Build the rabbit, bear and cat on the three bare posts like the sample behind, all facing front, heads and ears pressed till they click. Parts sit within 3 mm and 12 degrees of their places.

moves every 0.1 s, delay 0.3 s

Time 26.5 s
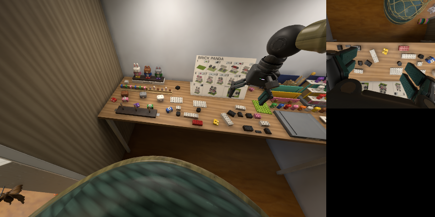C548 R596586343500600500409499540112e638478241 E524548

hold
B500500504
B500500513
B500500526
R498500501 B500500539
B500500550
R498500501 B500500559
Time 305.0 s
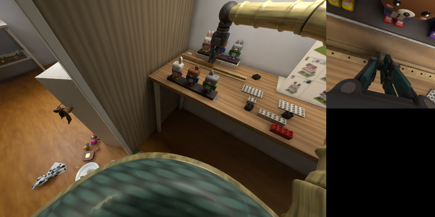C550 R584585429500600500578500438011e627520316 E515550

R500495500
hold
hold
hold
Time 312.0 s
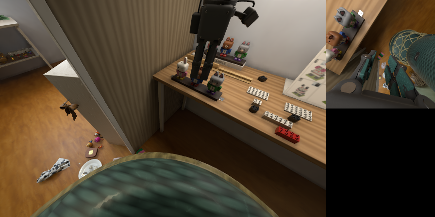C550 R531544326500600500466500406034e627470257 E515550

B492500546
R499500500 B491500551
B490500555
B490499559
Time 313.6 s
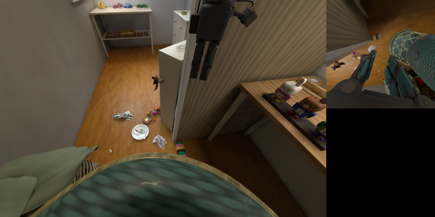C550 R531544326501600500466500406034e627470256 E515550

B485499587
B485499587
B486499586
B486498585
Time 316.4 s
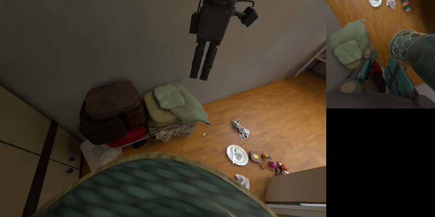C550 R531544326501600500466500406034e627470256 E515550

hold
R506502505 B500500500
R515504513500499500500
R528508524500497500500
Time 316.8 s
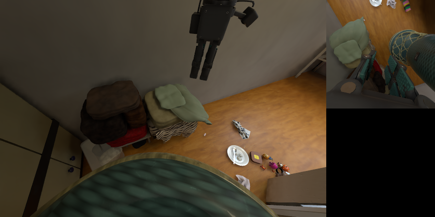C550 R531544326501600500466500406034e628470256 E515550

R539512534500495500500
R548514542500490500500e528528515
R553516545500486500500e530532517
R554516547500484500500e527532516
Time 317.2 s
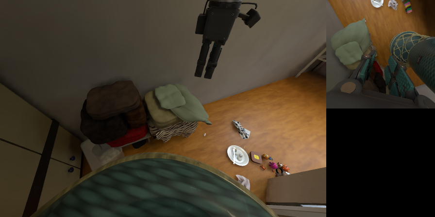C550 R537546331501600500468500405034e631473258 E515550

R554516547500483499500e523530515
R554516547501482499500e521530515
R554517546501482499500e519529515
R554521545501483499500e516528516
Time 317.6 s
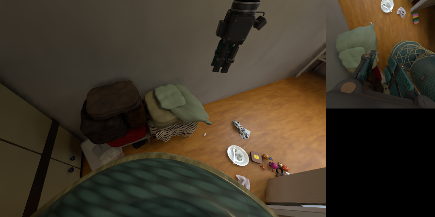C550 R559553350500600499486499401034e643486264 E515550

R553526544500483499500e514528516
R551532542500482499500e512529517
R549537539501482500500e511530516
R547542536501483500500e511530516
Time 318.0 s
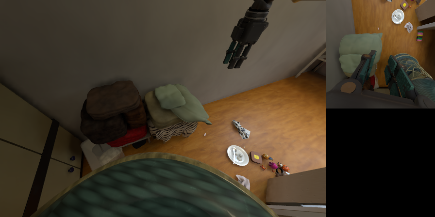C550 R583561370500600500512500401034e651499271 E515550

R544548532501483499500e510531516
R539554528501482499500e510532515
R534559524501482499500e509533514
R530563518501482500500e509533512
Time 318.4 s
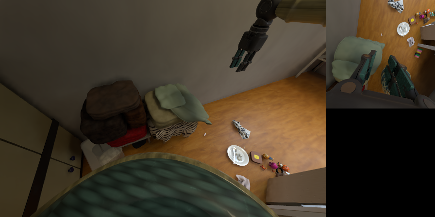C550 R604576387500600499537499407034e656512279 E515550

R526567514501483500500e509534511
R522568509501483499500e508534510
R517570506501484499500e507534509
R512571502501487500500e506533508
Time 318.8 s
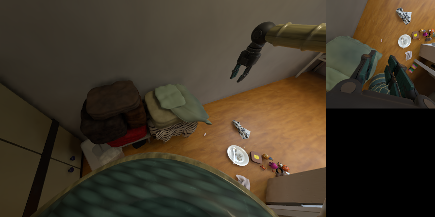C550 R620602397500600499561499420034e660526286 E515550

R510571499501491500500e505532508
R508567498e503530508
R507560498e501526508
R504543499e500520507
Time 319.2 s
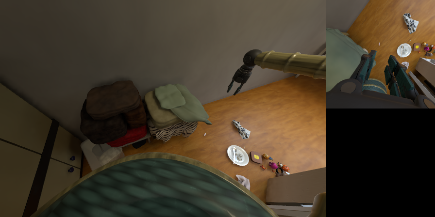C550 R628632400500600499577499436034e663541290 E515550

R502526499
R501511499
hold
hold
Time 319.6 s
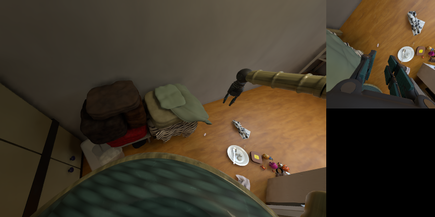C550 R631658399501600500579499439034e663552293 E515550

hold
R499508500
R499519500
R498538499e497519509
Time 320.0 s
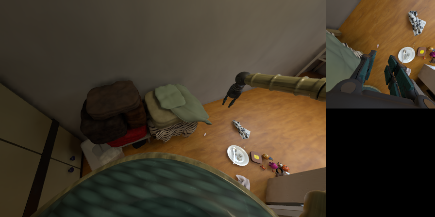C550 R632661399501600500579500439034e663553294 E515550

R498553498e496527511
R498565497e494532513
R498570497e492538515
R498572497e490540516
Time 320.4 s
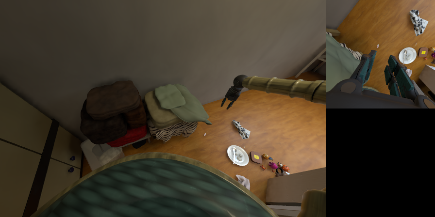C550 R631667399501600500579500439034e662557296 E515550

R497573497e487541516
R496573496e485543516
R495572495e484546514
R492572494e482546512
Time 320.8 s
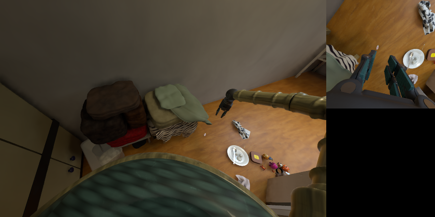C550 R630699398500600499579499439034e659573303 E515550

R489572493e479547512
R485570491e477547511
R481568490501499500500e475547509
R482563491e474546507
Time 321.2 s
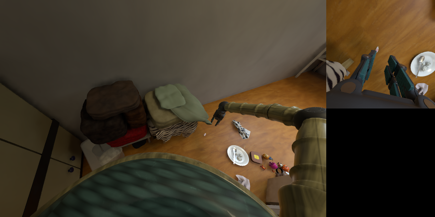C550 R629727396500600499579499439034e651593309 E515550

R486557492e475543504
R492542495e480533502
R496526498e487521501
R499511501e494510500
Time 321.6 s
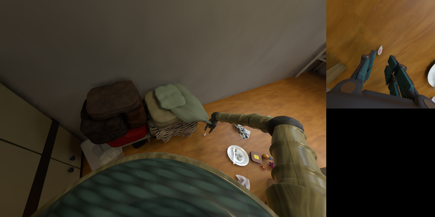C550 R621760391500600499580500439034e641613313 E515550

hold
hold
hold
hold
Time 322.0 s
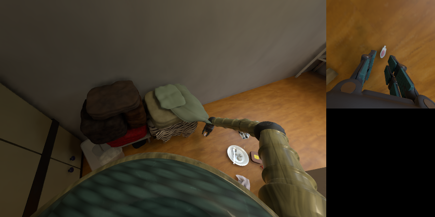C550 R619773390500600500580500439034e634624313 E515550

hold
R501500499
hold
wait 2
R500506499
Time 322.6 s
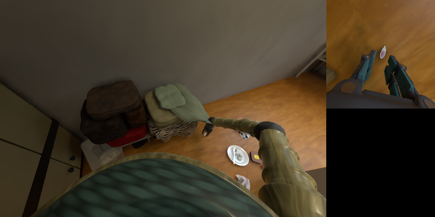C550 R619773390500600500580500439034e634624313 E515550

R500514499
R499521498500501500500
R499522498
R499518498
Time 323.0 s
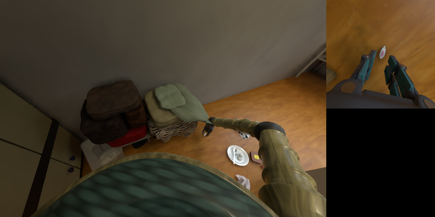C550 R619774390500600500580500439034e634624313 E515550

R501511500500500500473
R500505501
hold
hold
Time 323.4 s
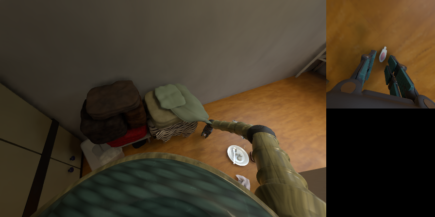C550 R619783389500600500579500439034e629632313 E515550

R500498499
R500489499
R500479500e515482499
R499470499497503504500
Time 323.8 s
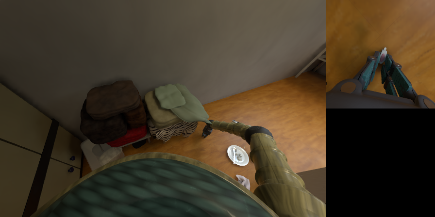C550 R619784389500600500579500439016e628634313 E515550

R499467494493506509500
R498466486489510515500
R496469475486513519500
R494478465484515523500e524508472
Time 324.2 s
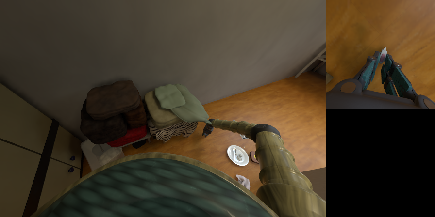C550 R619777388498600499578500437016e633627312 E515550

R492487458483516524500e520518468
R492495453482516525500
R492497452482517525500
R493498452482517525500
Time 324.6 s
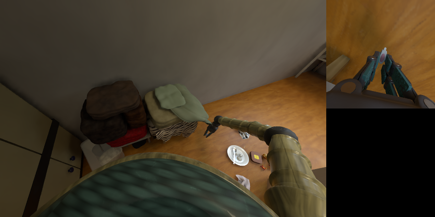C550 R618765381477596485567505426016e644624304 E515550

R493498453483516525500
R493499455484516524500
R494499458484515522500e499530469
R495501461485514521500
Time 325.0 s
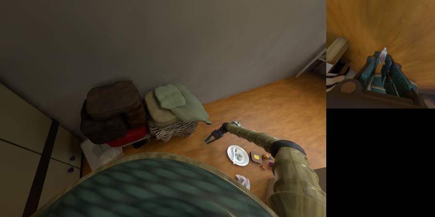C550 R614762359436572473542503409016e649634291 E515550

R496505466487512519500
R497512476490510514500
R497517486493506509500
R498513494497503505500
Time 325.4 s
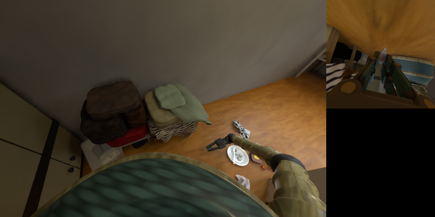C550 R612762343414545475524493403016e650646278 E515550

hold
hold
hold
R501495506
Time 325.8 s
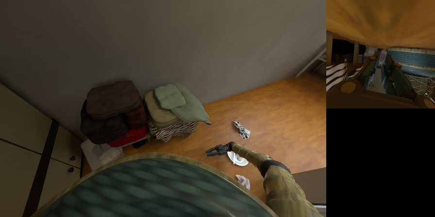C550 R610767334405525482514483402016e642657276 E515550

R501488515
R501477530499500499500
R502468542499500497500
R503460552499500495500
